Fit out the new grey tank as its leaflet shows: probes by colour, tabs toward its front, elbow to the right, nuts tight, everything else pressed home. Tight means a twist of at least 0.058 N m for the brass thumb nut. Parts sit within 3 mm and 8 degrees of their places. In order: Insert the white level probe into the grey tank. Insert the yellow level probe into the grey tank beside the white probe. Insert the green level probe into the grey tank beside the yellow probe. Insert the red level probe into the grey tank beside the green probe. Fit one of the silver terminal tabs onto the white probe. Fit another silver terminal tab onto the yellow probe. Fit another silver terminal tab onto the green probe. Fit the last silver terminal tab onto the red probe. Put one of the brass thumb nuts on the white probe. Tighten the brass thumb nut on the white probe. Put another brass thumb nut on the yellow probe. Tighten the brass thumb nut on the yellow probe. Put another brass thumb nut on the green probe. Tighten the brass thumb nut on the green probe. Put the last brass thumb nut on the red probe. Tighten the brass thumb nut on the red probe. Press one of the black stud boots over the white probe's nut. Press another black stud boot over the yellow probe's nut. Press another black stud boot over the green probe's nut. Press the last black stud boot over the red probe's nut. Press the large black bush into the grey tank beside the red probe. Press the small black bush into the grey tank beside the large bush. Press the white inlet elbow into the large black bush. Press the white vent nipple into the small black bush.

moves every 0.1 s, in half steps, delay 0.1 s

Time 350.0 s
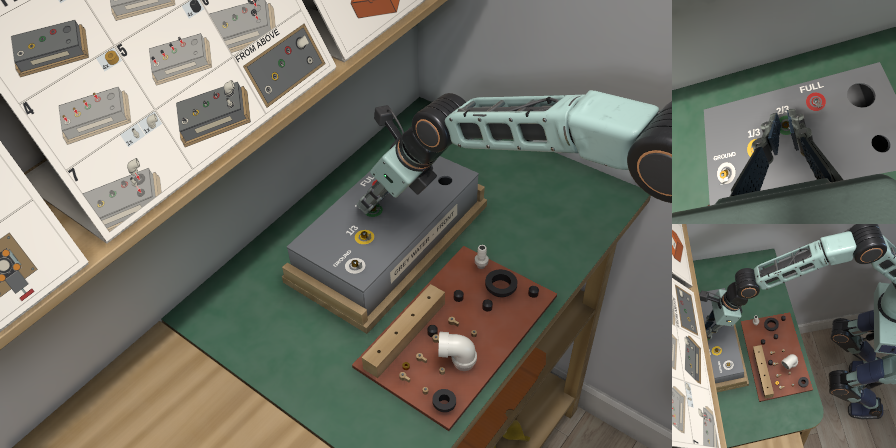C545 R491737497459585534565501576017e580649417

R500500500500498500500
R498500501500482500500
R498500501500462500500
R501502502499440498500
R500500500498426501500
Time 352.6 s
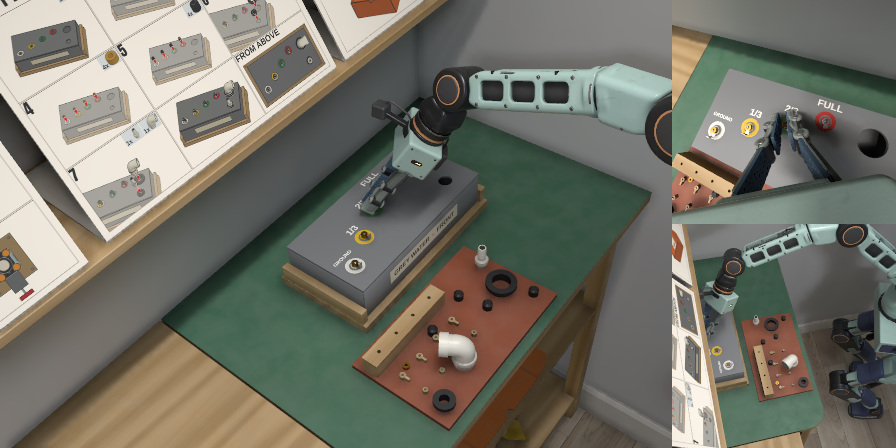C545 R491736497446584508516500599011e590654434

R500512500497560499500
R500510500497552499500
R500508500497540499500
R500504500497526499500
R500502500497514499500
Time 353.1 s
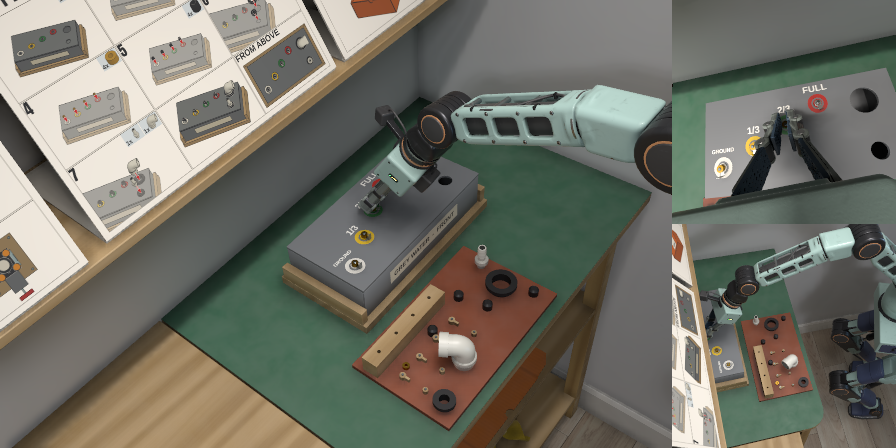C545 R491737497457584532561501579011e581649418

R500500500500504500510
R500498500500500500506
hold
hold
R500500500500498500500
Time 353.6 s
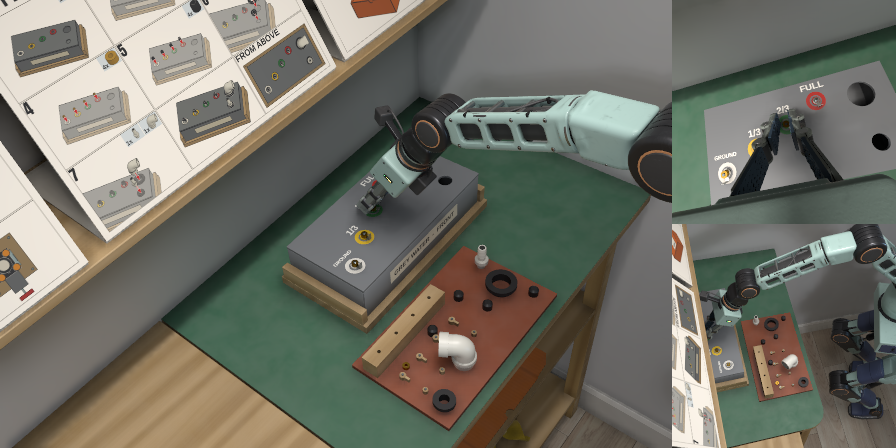C545 R491737497460585534566501575017e580649417

R498500501500482500500
R498500501500464500500
R499502503500442500500e539514562
R498500501500426500500
R500500500498432501500
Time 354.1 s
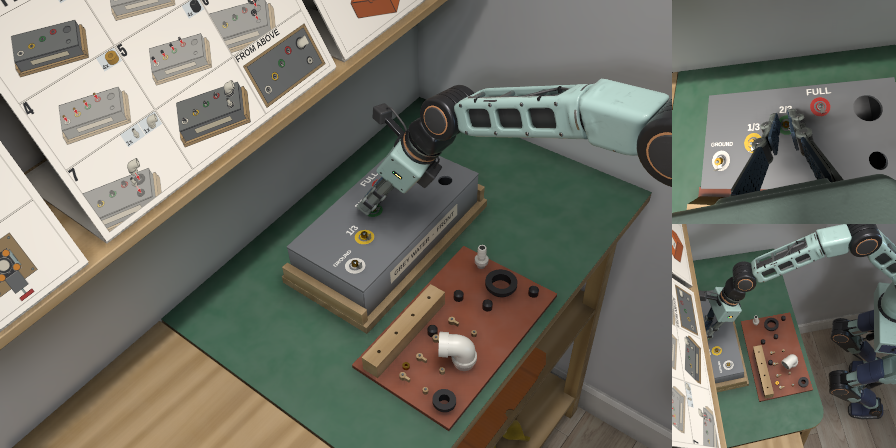C545 R490737497453585523544500590017e585650424

R500498500499450503500
R499498498499472503500
hold
hold
hold
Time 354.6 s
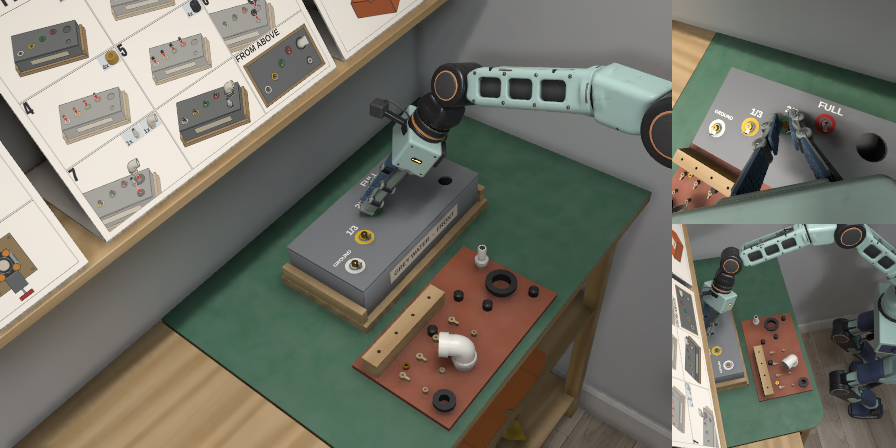C545 R491736498446584503507501600017e590656436

hold
R500500500500484500500
R502502499500470500483
R503502503500478500500
R500500500
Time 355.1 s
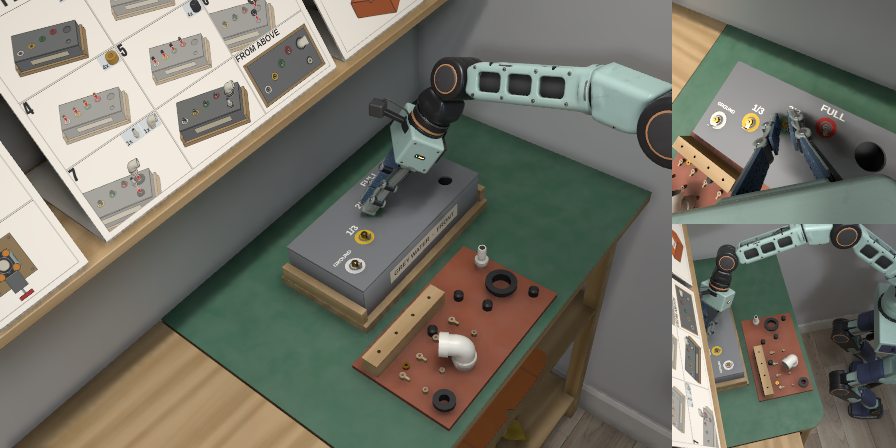C545 R491736498446584496495501600012e590659439

hold
hold
hold
hold
R500504500500508500500
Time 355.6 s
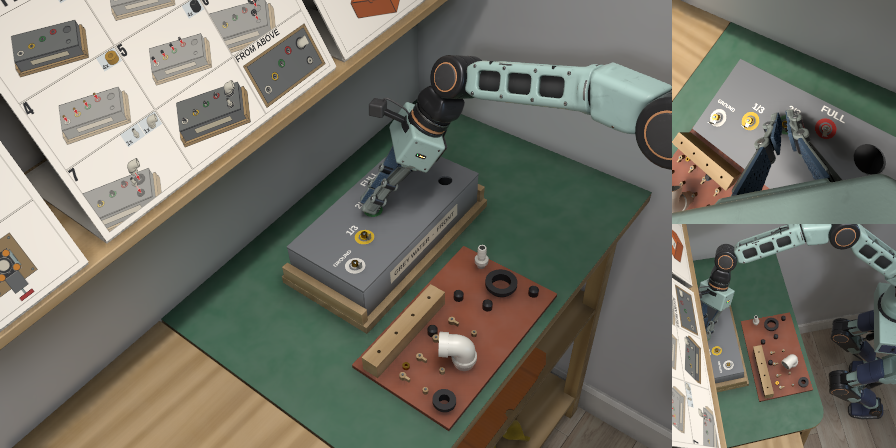C545 R491736498447584496493501600011e590660440

R500508500500518500500
R500510500500532500500
R500510500500546500500
R500512500499556498500
R500512500497560499500
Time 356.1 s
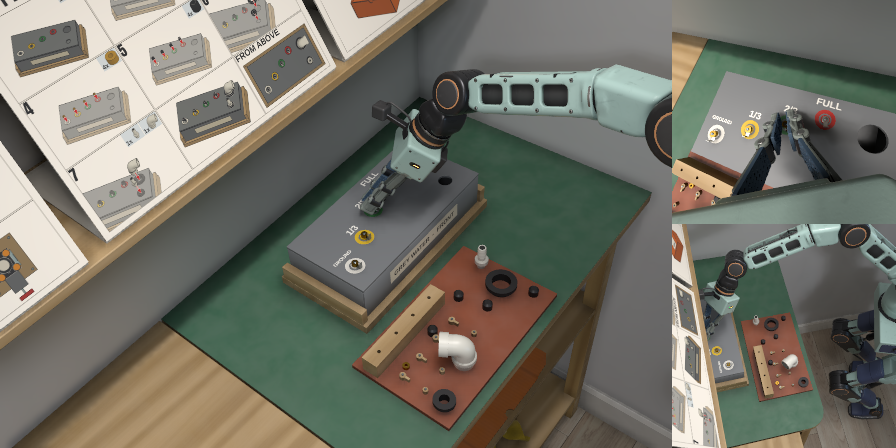C545 R491737497447584512521500598011e590654434

R500512500497558499500
R500510500497552499500
R500508500497540499500
R500504500497526499500
R500502500498514501500
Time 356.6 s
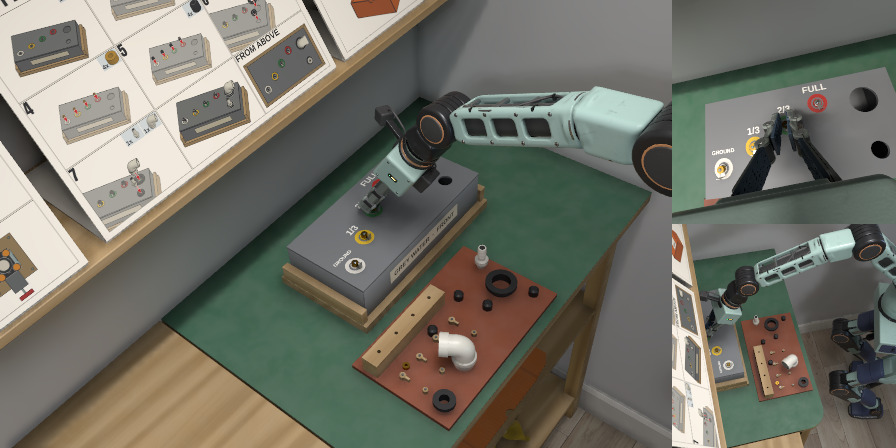C545 R491737497458585532562501579011e581649419

R500500500500506500510
R500498500500502500506
hold
hold
R500500500500496500500
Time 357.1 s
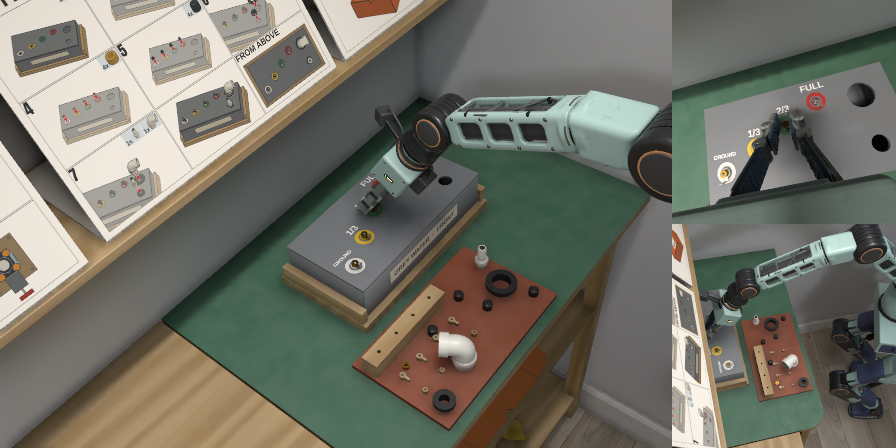C545 R491737497459585534565501576017e580649416

R498500501500482500500
R498500501500466500500
R501502502499444498500
R500500500498430501500
R501500502499436503500
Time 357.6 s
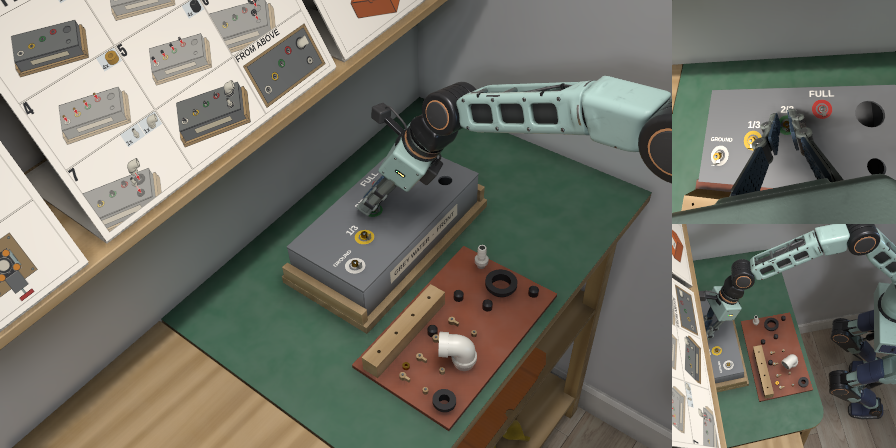C545 R490737497451585520538500593017e585650424

R498498501499452503500
R497498497500474500500
R500500500500492500500
hold
hold
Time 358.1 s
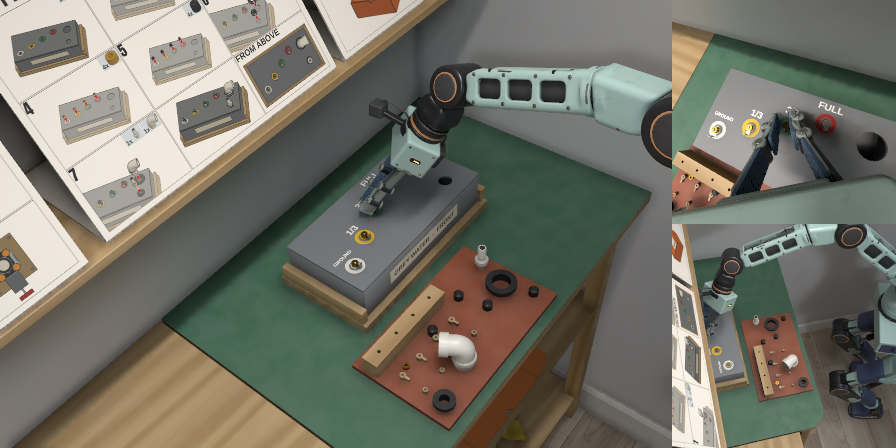C545 R490736497447584504509501600017e590656436

R500502500
hold
R500500500500496500500
R502500499500480500500
R503502501500466500483
R503502501500476500500
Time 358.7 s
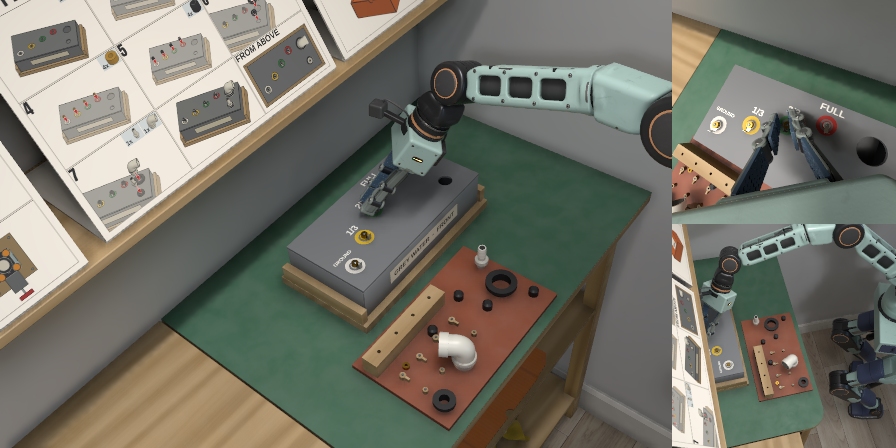C545 R491736497446584499499501600017e590657438

hold
R500500500500498500500
hold
R500500500
R500502500500502500500
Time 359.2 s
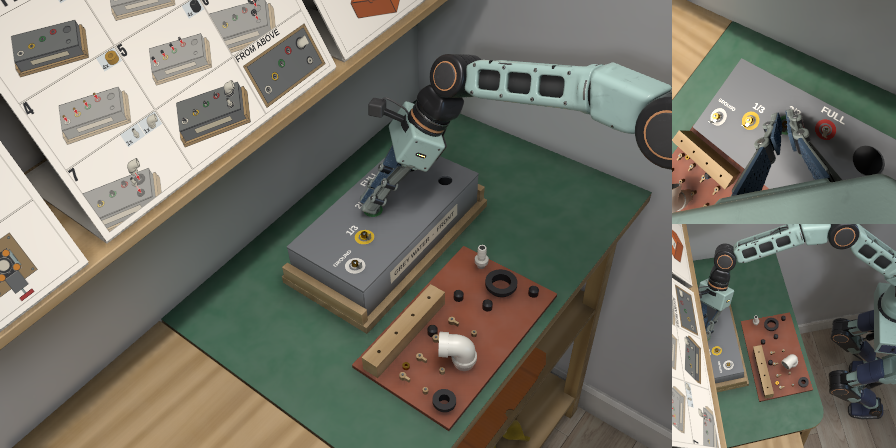C545 R491736498447584495492501600011e590661441

R500506500500512500500
R500512500500522500500
R500510500500528500500
R500508500497526499500
R500504500497516499500
